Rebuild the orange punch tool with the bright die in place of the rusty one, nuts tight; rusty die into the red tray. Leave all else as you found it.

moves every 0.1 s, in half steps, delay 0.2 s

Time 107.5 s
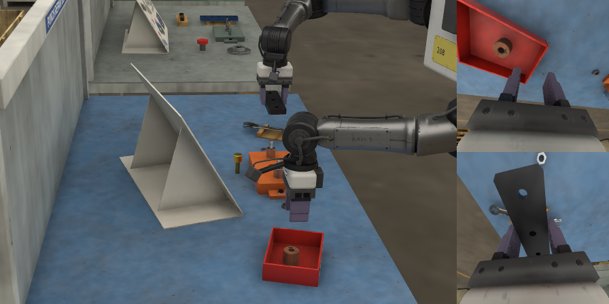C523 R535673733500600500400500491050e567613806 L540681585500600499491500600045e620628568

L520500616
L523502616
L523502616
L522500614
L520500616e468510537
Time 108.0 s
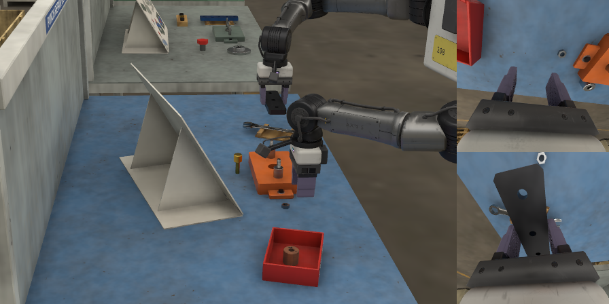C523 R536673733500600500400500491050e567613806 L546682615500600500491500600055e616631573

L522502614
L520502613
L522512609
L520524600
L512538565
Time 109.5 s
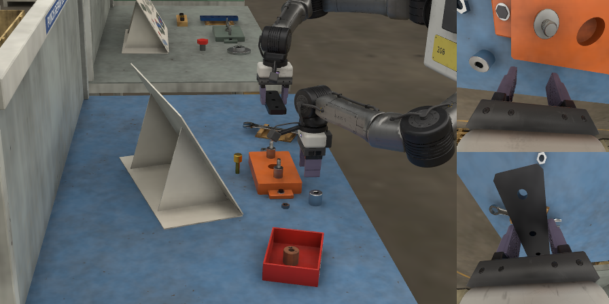C523 R535673733500600500400500491050e567613806 L554690654500600500491500600055e606640591

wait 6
L499494480500506500500
L501486457500510500500
L504478432500514500500e525474448
L507476417500516500500e531468441
L506486412500518500500
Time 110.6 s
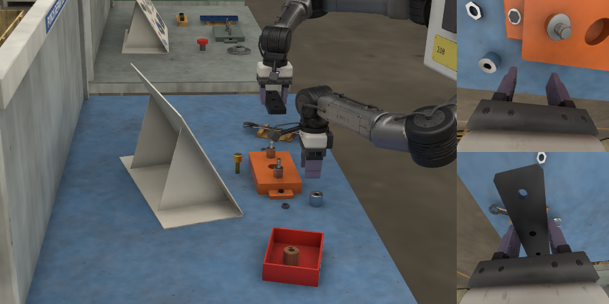C523 R535673733500600500400500491050e567613806 L555688646500600500498500600055e609638584

L506500422500516500500
L503518451500510500500
L500528482
L499522498
hold
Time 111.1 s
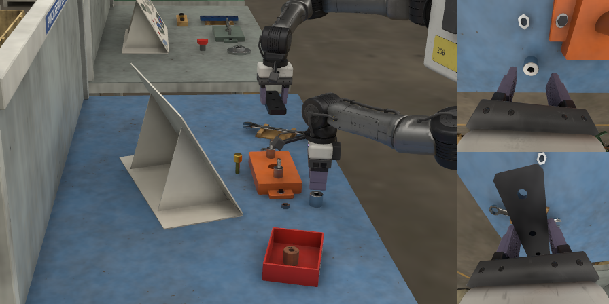C523 R536673732500600500400500491050e567613806 L556689629500600500509500600055e616635575

L497500500
hold
hold
hold
hold
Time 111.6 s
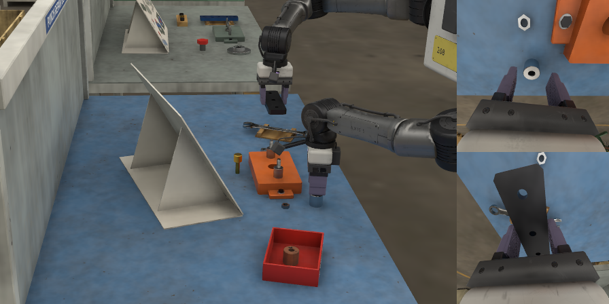C523 R535673733500600500400500491050e567613806 L556690630500600500509500600055e616636575

hold
L499510498
L497520497500502500500
L500526497
L500522500
hold
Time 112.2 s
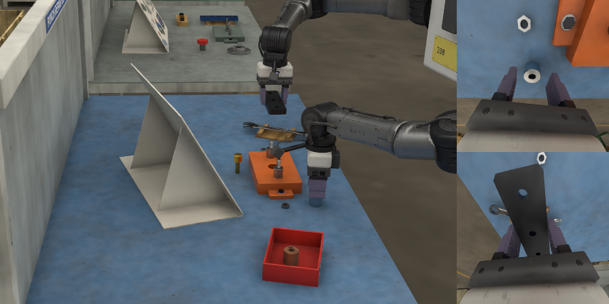C523 R535673733500600500400500491050e567613806 L556694629500600500510500600055e617637575

hold
L497500500
L497500500500500500460
L498500501500500500460
L500498500500500500460
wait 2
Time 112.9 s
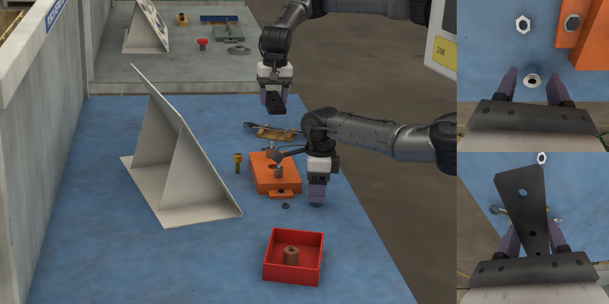C523 R535673733500600500400500491050e567613806 L556695629500600500510500600055e617638576

L497500500500500500460
L498500501500500500463
L498500501
hold
hold
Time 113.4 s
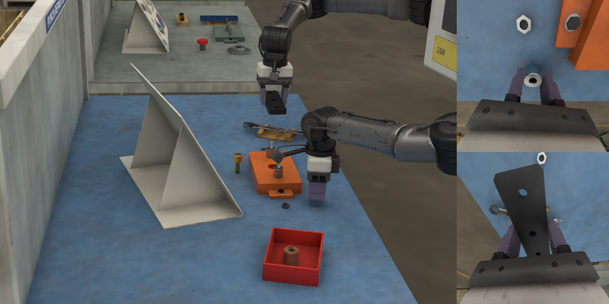C523 R535673733500600500400500491050e567613806 L556695629500600500510500600032e617638576

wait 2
L498482501
L498462501
L497436500
L496420501
L486416517500496500500e477458503
L475424539500494500500
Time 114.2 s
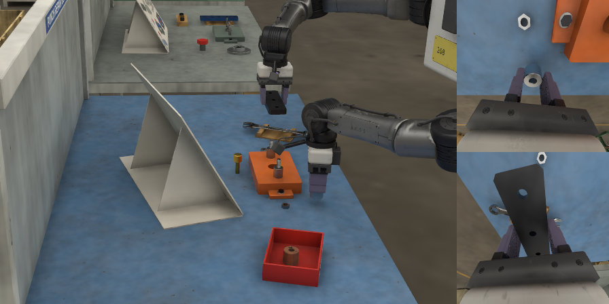C523 R536673733500600500400500491050e567613806 L556686629500600500510500600032e616633574

L460446564500492500500
L450470580500490500500
L447484587500490500500
L447486587500488500500
L447484587501488502500
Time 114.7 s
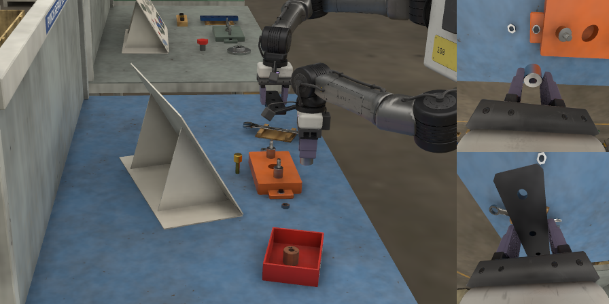C523 R535673733500600500400500491050e567613806 L547672644500600500503500600032e602628587

L448488584501490502500e452488583
L456514572500492500500e464498576
L466546556500492500500e478516565
L481576531e494536543
L492588509e506542523
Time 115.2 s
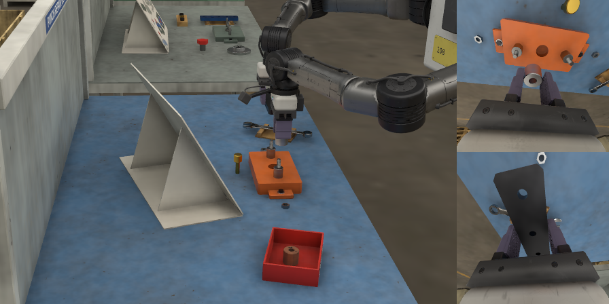C523 R535673733500600500400500491050e567613806 L535672665501600500493500600032e592628608

L499570498e509534508
L500542497e507520502
L499518498
hold
hold
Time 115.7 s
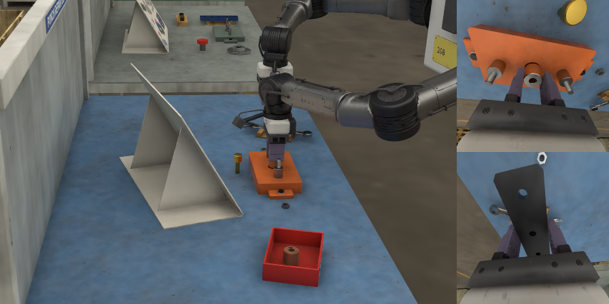C523 R536673733500600500400500491050e567613806 L533688667500600500492500600032e593635612

hold
L498504501
L498510501
L500514500
L500514500
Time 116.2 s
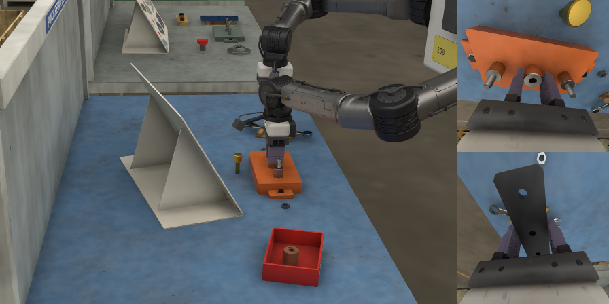C523 R535673733500600500400500491050e567613806 L533690667500600500492500600032e593636612

hold
hold
L498500501
hold
L498500501500500500515
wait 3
